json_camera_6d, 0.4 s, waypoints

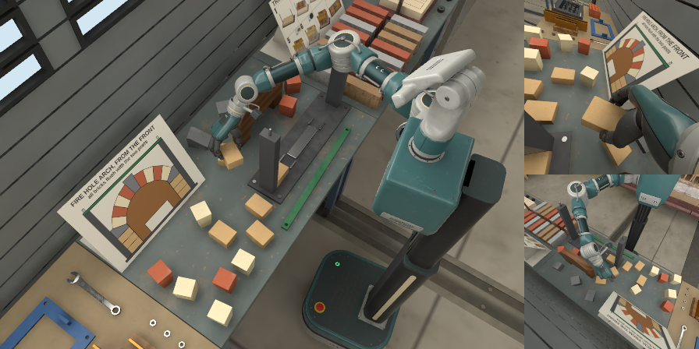R -110 -78 1473, 13 70 70, -88 40 -24, 50, tips 15 14 124, 24 79 125, 6 79 125, -10 42 56, -22 42 51. Base. Camera 1369, 1 -51 -86
{"arm": {"position": [-0.110, -0.078, 1.473], "rotation": [0.453, 0.588, -0.670, -0.883, 0.402, -0.243], "gripper": 0.050, "thumb": [0.015, 0.014, 0.124], "index": [0.024, 0.079, 0.125], "middle": [0.006, 0.079, 0.125], "ring": [-0.010, 0.042, 0.056], "little": [-0.022, 0.042, 0.051]}, "base": [0.000, 0.000, 0.000]}

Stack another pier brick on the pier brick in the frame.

{"arm": {"position": [-0.010, -0.165, 1.441], "rotation": [0.025, 0.684, -0.729, -1.000, 0.023, -0.012], "gripper": 0.035, "thumb": [0.018, 0.053, 0.113], "index": [0.022, 0.058, 0.121], "middle": [0.005, 0.058, 0.119], "ring": [-0.011, 0.042, 0.056], "little": [-0.021, 0.041, 0.051]}, "base": [0.000, 0.000, 0.000]}
